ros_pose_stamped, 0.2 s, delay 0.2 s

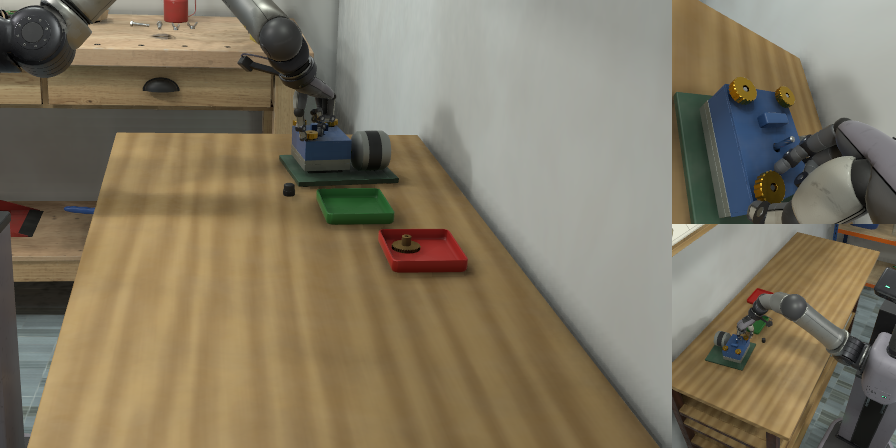R 110 -620 88, 0 0 -100, 75 -67 0, 18, tips 13 18 105, 12 61 106, 5 36 62, -8 34 56. Base. Camera -1633 -618 549, 94 -3 -34, -1 -100 4
pose: {position: {x: 0.1101, y: -0.6196, z: 0.0882}, orientation: {x: 0.912, y: 0.409, z: -0.001, w: 0.001}}
gripper: {position: 0.0178}
thumb: {thumb_x: 0.0126, thumb_y: 0.0181, thumb_z: 0.1047}
index: {index_x: 0.0123, index_y: 0.0609, index_z: 0.1058}
middle: {middle_x: 0.0050, middle_y: 0.0361, middle_z: 0.0618}
ring: {ring_x: -0.0081, ring_y: 0.0337, ring_z: 0.0555}
base: {forward: 0.0000, left: 0.0000, turn_left: 0.000}

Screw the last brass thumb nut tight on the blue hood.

pose: {position: {x: 0.1082, y: -0.6179, z: 0.0886}, orientation: {x: 0.580, y: 0.814, z: 0.001, w: -0.002}}
gripper: {position: 0.0181}
thumb: {thumb_x: 0.0126, thumb_y: 0.0188, thumb_z: 0.1047}
index: {index_x: 0.0122, index_y: 0.0606, index_z: 0.1058}
middle: {middle_x: 0.0048, middle_y: 0.0365, middle_z: 0.0612}
ring: {ring_x: -0.0081, ring_y: 0.0338, ring_z: 0.0550}
